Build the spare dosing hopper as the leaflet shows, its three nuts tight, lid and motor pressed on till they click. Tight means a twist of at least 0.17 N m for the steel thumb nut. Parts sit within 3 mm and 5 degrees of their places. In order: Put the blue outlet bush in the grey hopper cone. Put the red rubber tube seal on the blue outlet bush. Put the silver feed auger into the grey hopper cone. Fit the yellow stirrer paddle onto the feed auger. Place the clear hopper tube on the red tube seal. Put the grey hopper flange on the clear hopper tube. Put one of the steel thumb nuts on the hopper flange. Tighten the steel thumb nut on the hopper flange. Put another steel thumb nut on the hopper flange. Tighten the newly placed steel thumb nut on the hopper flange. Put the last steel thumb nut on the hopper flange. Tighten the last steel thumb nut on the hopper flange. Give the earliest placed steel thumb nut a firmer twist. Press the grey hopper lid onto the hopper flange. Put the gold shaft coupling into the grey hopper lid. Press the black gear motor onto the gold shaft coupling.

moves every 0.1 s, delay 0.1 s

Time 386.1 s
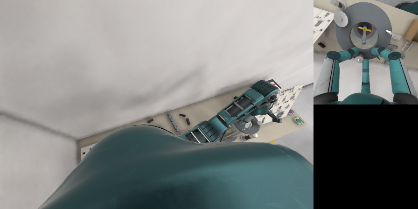C562 R614649312500600499400500494031t500471653i522513653m485508650e547620278 E480562

Rt500503500m500500499
Rm498501501
R502500501m497502501
R502500503m496502502
R502501508500499500500m495503502
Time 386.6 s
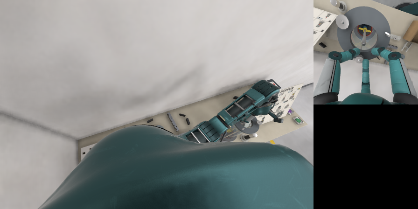C562 R614649312500600500400500494029t500475653i522513653m485509649e547620278 E480562

R503502513500498500500m494503503
R504503515m492505504
R506503516m489506505
R507505516m486508506
R507505516m483510507
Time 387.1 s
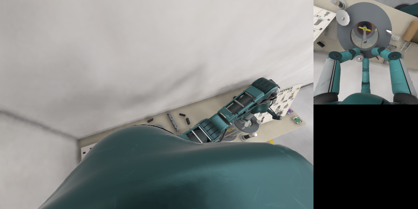C561 R615649315499600499400499492026t500475653i522513653m489507648e549618282 E480562

R508505516m480511508
Rm477513509
Rm475515509
Rm472516510
R507504513t500497500i502501499m467519509
R503502507t500496500i503502500m463521509
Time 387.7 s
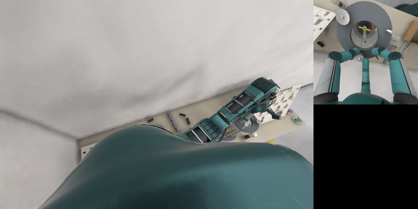C561 R615649316499600498400499492026t500475653i522513653m489506647e549618283 E480562

R500501502i503502500m462522507
R497498495m499500499
R496493494m516491497
R497489495m519489497
R501489500
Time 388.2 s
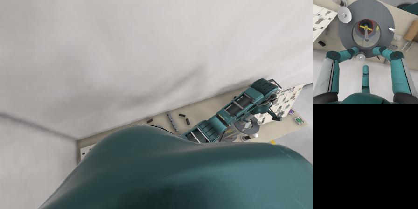C562 R613648313500600500400500492051t500471653i525515653m463521655e546620278 E480562

R506495508
R507502513
R505505512
R501507506
R499507501
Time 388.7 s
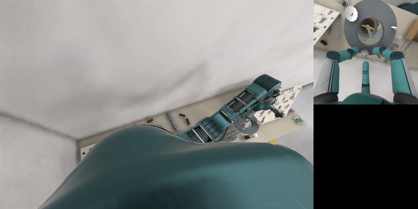C562 R615647316499600500400499492042t500471653i525515653m474515653e548616281 E480562

R499507499
R500506499
R501505500
R501503501
hold
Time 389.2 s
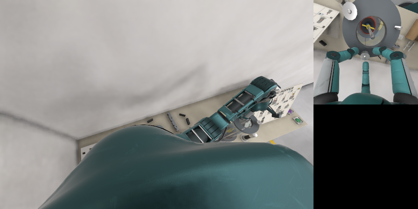C562 R615650317500600500400500492042t500471653i525515653m474515653e548617281 E480562

hold
hold
hold
hold
hold
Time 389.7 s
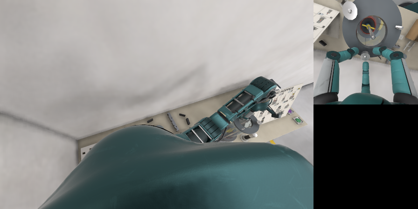C562 R615650317500600500400500492042t500471653i525515653m474515653e548617281 E480562

hold
hold
hold
Rt500505500i495497500m505497500
hold
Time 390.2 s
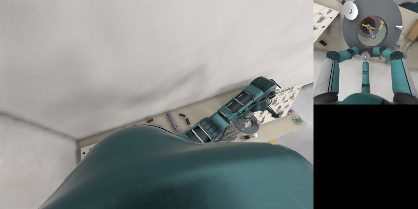C562 R615650317500600500400500492042t500471653i525515653m474515653e548617281 E480562

R500501500t500505500i495497500m505497500
Rt500505500i495497500m505497500
Rt500505500i495497500m505497500
Rt500505500i495497500m505497500
Rt500505500i495497500m505497500
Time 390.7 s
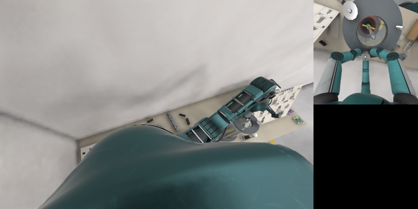C562 R615650317500600500400500492025t500479653i518510653m482511653e548617281 E480562

Rt500500499i495497499m501499499
Rt500511495i486492492m514492492
Rt500523487i473485480m528484480
Rt500528484i468482475m533481475
Rt500524487i472484480m530483479
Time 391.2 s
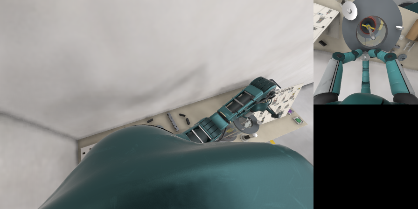C562 R615651317500600500400500492018t500482652i514508652m484509652e547617281 E480562

Rt500526485i470483477m533481476
Rt500528483i467481473m536479472
Rt500530481i466480471m537478469
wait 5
R500499501500515500500
R500499501500530500500
R500499501500536499500
R501499501500534499500
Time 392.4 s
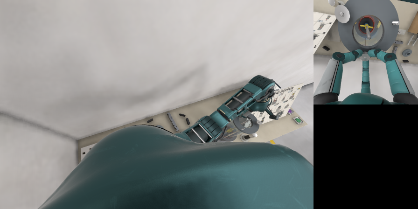C562 R615651317499600500401499512018t500482652i513508652m484509652e548616283 E480562

R500499500500522500500
Rt500529482m535479470
hold
hold
R500499500500519500500
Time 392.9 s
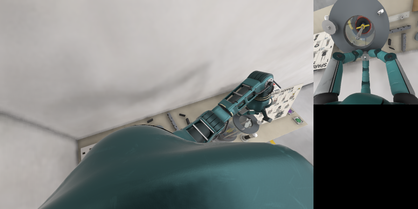C562 R615651317500600500409500542017t500483651i514508652m485509652e549612286 E480562

R500499500500534500500
R500499500499527500500
hold
hold
Ri468482473m537477470
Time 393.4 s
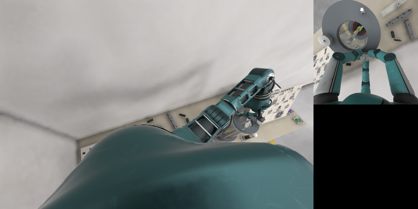C562 R615651317500600500427500568017t500483651i512507651m483510652e552606289 E480562

R501501501500500500500i468482473m537477469
hold
Ri468482473m537477469
Ri468483473m537477469
Rt500525485i472485478m533479475
R502500501500501500500t500511495i487493493m515490492
R502499501500502500500t500499500i500500501m500500501
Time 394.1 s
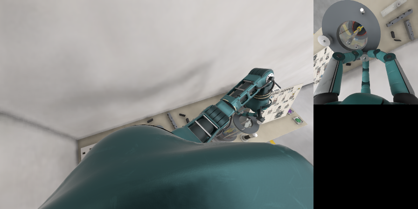C562 R615651317500600500427500568017t500483651i512507651m483510652e552607289 E480562

Rt500499500i501500500m499500500
Rt500498500i501500499
R502500501t500498500i500500499m499501499
Rt500496500i502501499m497502500
Rt500494500i507504499m495503499
